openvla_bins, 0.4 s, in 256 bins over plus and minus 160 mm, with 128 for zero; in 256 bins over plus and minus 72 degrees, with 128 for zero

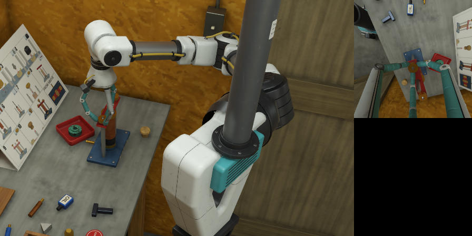R -227 2 1608, -8 75 66, -51 -59 62, 23, tips 0 -17 199, 15 9 199, -16 9 199. Base. Camera 2078, 8 -75 -66

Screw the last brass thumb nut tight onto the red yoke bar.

128 129 128 121 191 183 30 128 128 128 128 128 128 128 128 128 128 128 128
